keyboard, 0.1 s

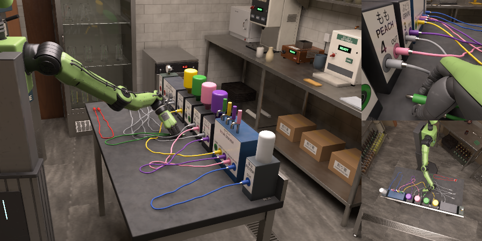R 25 828 1612, 51 85 15, 25 2 -97, 11, tips 15 28 124, 15 65 125, 6 43 74, -10 40 66. Base. Camera 845, 2 42 91, 100 -4 0

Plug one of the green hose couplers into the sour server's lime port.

> a1
